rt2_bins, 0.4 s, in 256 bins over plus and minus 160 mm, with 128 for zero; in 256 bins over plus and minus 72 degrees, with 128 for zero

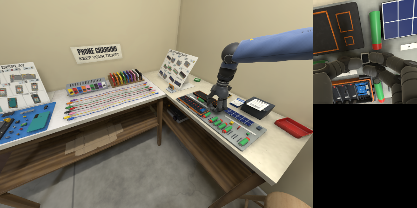R 791 -110 17, -1 -1 -100, -78 -62 2, 5, tips 0 -17 159, 15 16 160, -15 6 159. Camera 137 29 475, 74 31 -60, 38 -92 0

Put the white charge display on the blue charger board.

0 110 152 152 128 128 132 255 128 128 128 128 128 128 128 127 128
